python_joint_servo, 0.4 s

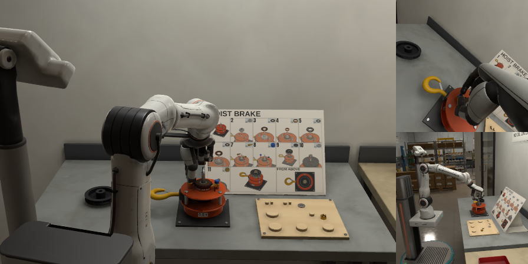R joints 4 0 109 12 45 -51, 619 39 944, 0 0 -100, 93 36 0, 0, tips 24 51 155, 26 80 157, 10 63 94, -14 60 83, -31 58 75. Torso joints 357. Base. Camera -734 -374 1648, 90 26 -36, 27 -96 0
arm.servo_j([0.065, 0.002, 1.899, 0.208, 0.787, -0.885])
arm.gripper.move(0.000)
arm.move_thumb(0.024, 0.051, 0.155)
arm.move_index(0.026, 0.080, 0.157)
arm.move_middle(0.010, 0.063, 0.094)
arm.move_ring(-0.014, 0.060, 0.083)
arm.move_little(-0.031, 0.058, 0.075)
torso.move(0.357)
base.move(0.000, 0.000, 0.000)

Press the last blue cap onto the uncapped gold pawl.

arm.servo_j([0.065, 0.008, 1.912, 0.223, 0.766, -0.891])
arm.move_thumb(0.024, 0.054, 0.154)
arm.move_index(0.026, 0.077, 0.155)
arm.move_middle(0.009, 0.063, 0.094)
arm.move_little(-0.030, 0.058, 0.076)
